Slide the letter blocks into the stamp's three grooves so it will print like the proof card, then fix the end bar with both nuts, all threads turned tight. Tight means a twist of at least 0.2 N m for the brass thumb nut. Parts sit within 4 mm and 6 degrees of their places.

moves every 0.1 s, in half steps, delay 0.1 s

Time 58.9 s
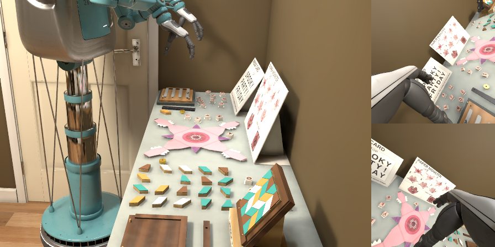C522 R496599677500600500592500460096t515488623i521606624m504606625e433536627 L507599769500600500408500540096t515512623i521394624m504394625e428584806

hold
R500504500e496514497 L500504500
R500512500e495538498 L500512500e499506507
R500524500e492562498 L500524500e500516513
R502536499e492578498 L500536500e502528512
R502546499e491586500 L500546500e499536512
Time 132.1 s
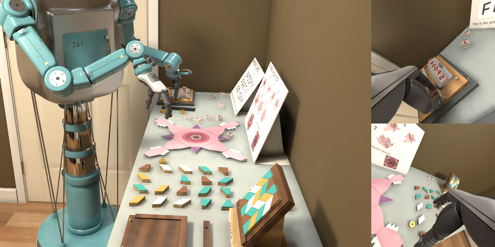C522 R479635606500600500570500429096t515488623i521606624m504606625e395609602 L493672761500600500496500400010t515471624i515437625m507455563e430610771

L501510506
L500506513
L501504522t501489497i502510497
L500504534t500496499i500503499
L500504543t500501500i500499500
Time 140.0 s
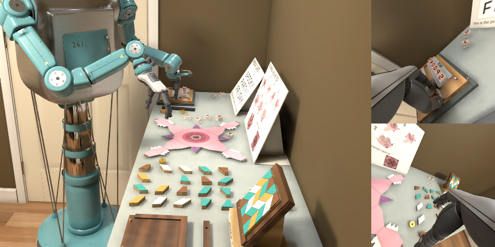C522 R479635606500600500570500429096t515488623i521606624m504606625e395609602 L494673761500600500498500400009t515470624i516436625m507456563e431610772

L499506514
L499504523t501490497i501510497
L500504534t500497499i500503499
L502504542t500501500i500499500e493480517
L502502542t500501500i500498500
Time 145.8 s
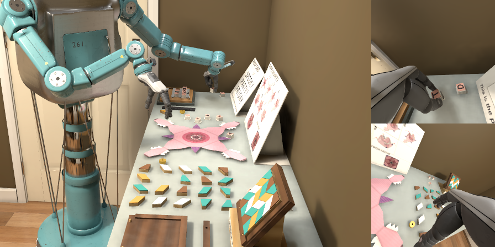C522 R479635606500600500570500429096t515488623i521606624m504606625e395609602 L541668785524596513547500412009t515471624i516437626m507456564e467608764

L466480487500586500500
L462490484498586501500e399460570
L461496482498586501500e406448562
L461500482500586500500e413442554
L461500482499586498500t503483495e413458533
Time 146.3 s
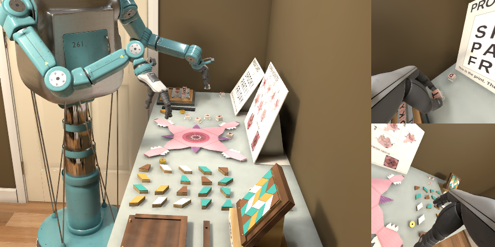C522 R479635606500600500570500429096t515488623i521606624m504606625e395609602 L531664781525597493470500404009t514471624i516437626m507455563e442598781

L461500482497586499500e415476516
L463500481497586499500e431476510
L463502481497586499500e455458517
L465500482499584498500e487432530
L470500487499570498500e505440527
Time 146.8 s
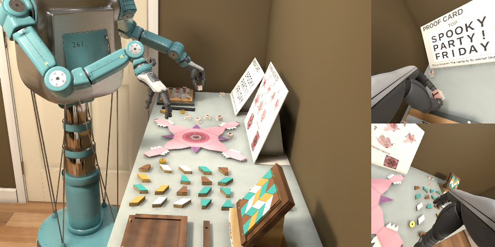C522 R479635606500600500570500429096t515488623i521606624m504606625e395609602 L520664775511597477411499454009t515471624i516437626m507455563e427587786

L476502490498556501500e507472512
L481502490498550501500e502492504
L481500490500552500500e495510496
L477500487500556500500e489538483
L475500484499562498500e489560472
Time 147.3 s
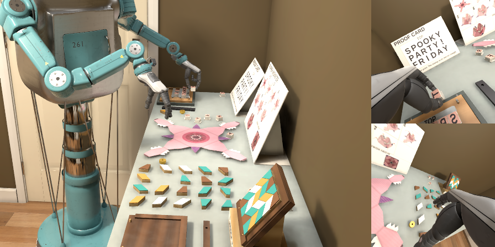C522 R479635606500600500570500429096t515488623i521606624m504606625e395609602 L514664772498597474400499504009t515471624i516437626m507455563e426586787

L471500479497570499500e503566467
L465500478498580501500e523550476
L463500477500586500500
L464500476500588500500
L463504477501586502500
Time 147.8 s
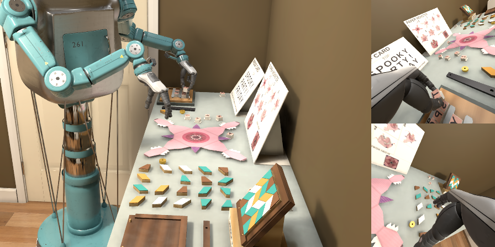C522 R479635606500600500570500429096t515488623i521606624m504606625e395609602 L504664766483596480425501567009t515471624i516437626m507455563e432596782

L463508477501586502500
L466514480501586502500
L470520482501582502500
L477524487501564502500
L485522492501540502500
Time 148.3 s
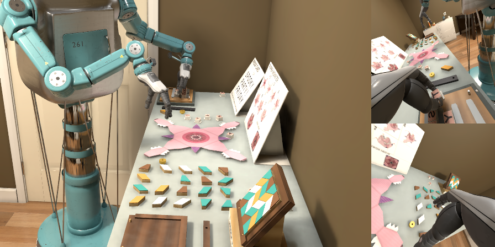C522 R479635606500600500570500429096t515488623i521606624m504606625e395609602 L495667761474596497491500600009t515471624i516437626m507455563e446595782

L491516496501520502500
hold
hold
L500502500
hold
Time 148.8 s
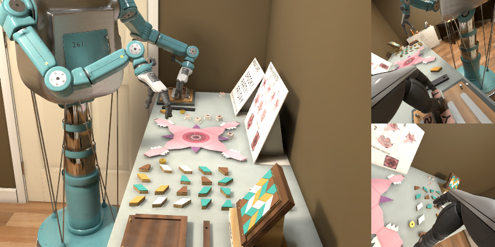C522 R479635606500600500570500429096t515488623i521606624m504606625e395609602 L494670761473596501505500600009t515471624i516437626m507455563e448595782

hold
hold
L499506503502498499500
L499512503501496497500
L499514503499496498500
L501514502
